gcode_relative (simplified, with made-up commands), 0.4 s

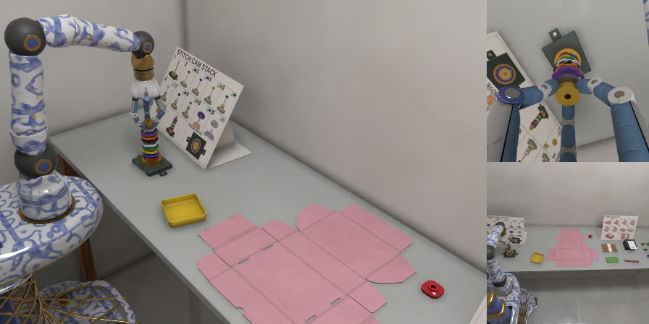R 415 0 945, 0 0 -100, -55 84 0, 26, tips 0 -21 146, 18 10 147, -18 11 147. Base. Camera -276 -1291 1719, 54 64 -54, 77 -63 2

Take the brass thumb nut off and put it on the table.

G91 G1 X-0.3 Y0.0 Z1.4 A0.1 B0.1 C39.2 S11.0
